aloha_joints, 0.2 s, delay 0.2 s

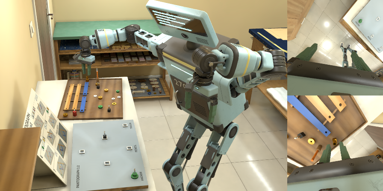R joints 93 98 -83 73 95 -80 -51, 301 -741 70, 0 -1 -100, 45 -89 1, 28. L joints 1 132 34 85 128 -99 18, 452 418 389, 0 0 -100, 0 -100 0, 110. Torso joints 444. Base. Camera 1302 1205 1067, -53 -70 -47, -80 60 1
[0.022, 2.303, 0.598, 1.475, 2.239, -1.725, 0.314, 1.00, 1.630, 1.707, -1.441, 1.281, 1.664, -1.392, -0.895, 0.25, 0.444, 0.000, 0.000, 0.000]

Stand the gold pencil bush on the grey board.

[0.022, 2.304, 0.599, 1.475, 2.239, -1.725, 0.314, 1.00, 1.621, 1.704, -1.452, 1.278, 1.672, -1.375, -0.896, 0.25, 0.444, 0.000, 0.000, 0.000]
